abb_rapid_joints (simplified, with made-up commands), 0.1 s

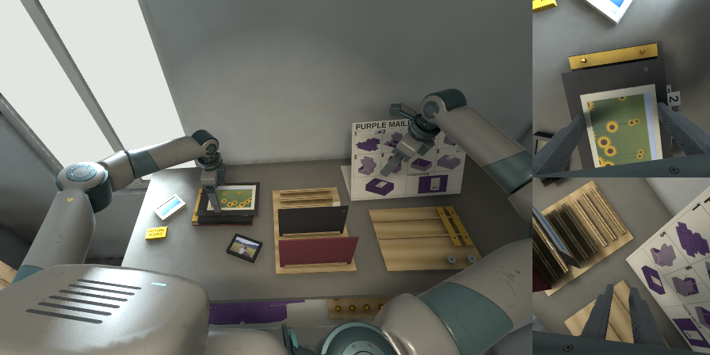R joints 99 77 -90 94 98 -85 -23, 579 -546 258, 20 16 -97, 65 -76 1, 26. L joints 90 7 -106 65 97 -75 -42, 710 2 81, 0 0 -100, 99 -16 0, 114. Torso joints 740. Base. Camera 19 -142 907, 67 -3 -74, -12 -99 -6
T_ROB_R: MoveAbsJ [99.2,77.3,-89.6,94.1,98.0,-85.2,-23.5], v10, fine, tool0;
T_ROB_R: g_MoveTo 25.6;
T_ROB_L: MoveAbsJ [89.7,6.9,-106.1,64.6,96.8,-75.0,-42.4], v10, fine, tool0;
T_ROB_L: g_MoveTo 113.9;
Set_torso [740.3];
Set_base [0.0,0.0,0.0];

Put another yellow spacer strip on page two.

T_ROB_R: MoveAbsJ [97.8,79.4,-95.9,89.6,94.2,-82.4,-13.5], v400, fine, tool0;
T_ROB_L: MoveAbsJ [89.8,7.0,-105.9,64.6,96.9,-75.2,-42.5], v10, fine, tool0;
T_ROB_L: g_MoveTo 100.9;
Set_torso [738.2];
Set_base [0.0,-0.2,0.0];
